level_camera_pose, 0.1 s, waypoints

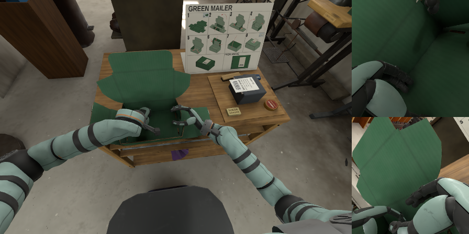R 9 458 253, -99 7 -14, -15 -11 98, 39, tips 19 20 105, 17 69 106, 5 75 105. L -104 521 265, 1 100 -1, -3 -1 -100, 51, tips 12 -10 104, 18 -75 105, 3 -70 104. Base. Head -8 46. Camera 535, 3 87 49, 100 -3 0
R502614313401507486485489598039t500500500i500500500m500500500 L474630316501600499497499400051t500500500i500500500m500500500 B500500500 E500500

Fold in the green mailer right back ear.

R502616314401506486486486598019t495509497i500488497m499487499 L474633316500600496496496400052t500502500i500504500m500499501 E501500
